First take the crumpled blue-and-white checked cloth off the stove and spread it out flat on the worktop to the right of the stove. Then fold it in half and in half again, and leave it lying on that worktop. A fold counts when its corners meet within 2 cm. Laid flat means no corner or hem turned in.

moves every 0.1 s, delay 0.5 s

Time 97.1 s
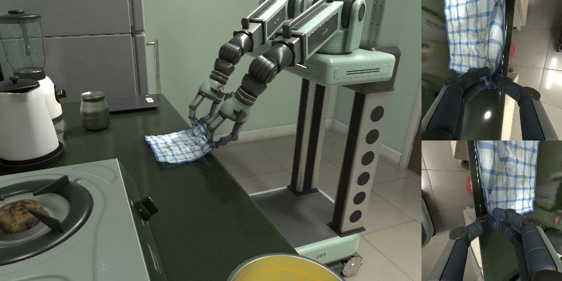C524 R491604517459588474417453470000t500497645i512510645m488506648e528544554 L506604477451587503584546531003t500509645i512489647m488490645e551544494

R458490488500498478500t500511495 L461490488506500481500
R460502489501498480500 L463502488506500482500
R464513490503499483500 L466513490505500485500
R470520491503500487500i500497499 L472520492504500487500
R476521493503500490500 L478521494503500490500
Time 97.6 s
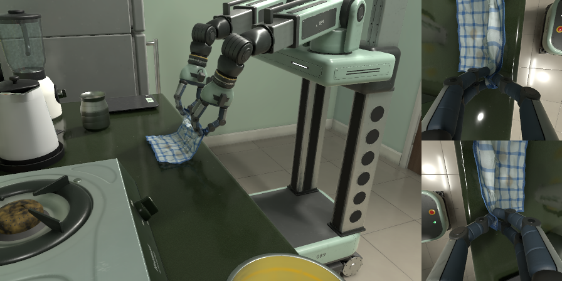C524 R480594513482596477409475467000t500497645i512510645m488506648e507533547 L495594474470595512591525533003t500510645i512489647m488490645e531533484

R485515496502500494500 L486515497
L493508498501500497500
hold
hold
L500499501
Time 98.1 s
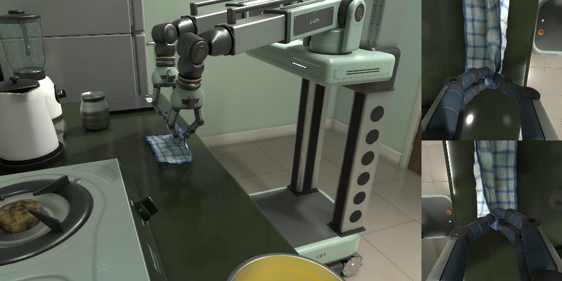C524 R467598509504598479406497466000t500497645i512510645m488506648e482535539 L483598470490598519594503534003t500509645i512489647m488491645e508535475

hold
hold
hold
hold
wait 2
R495505499501500500500 L495506498
